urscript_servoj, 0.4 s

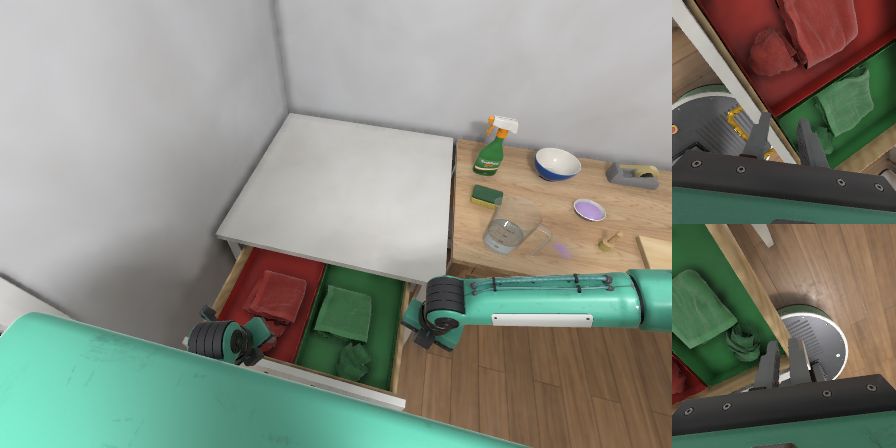R joints 70 31 -117 112 57 -64 111, 401 -115 841, 0 1 -100, -32 -95 0, 12. L joints -31 -9 9 126 8 -77 38, 313 242 808, 31 -12 -94, 73 -61 32, 32. Torso joints 791. Base. Head 14 52. Camera 126 17 1575, 60 15 -79, 24 -97 0
servoj([1.2169, 0.5491, -2.0417, 1.9490, 0.9954, -1.1148, 1.9410]) # right
rq_move(228) # right
servoj([-0.5382, -0.1600, 0.1534, 2.1910, 0.1341, -1.3499, 0.6561]) # left
rq_move(181) # left
set_torso([0.791])
set_base([0.000, 0.000, 0.0000])
set_head([0.2435, 0.9078])

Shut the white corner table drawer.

servoj([-0.7102, -0.1617, 0.1043, 2.2191, 0.1669, -1.0698, 0.8699]) # left
set_base([0.000, 0.000, -0.0004])
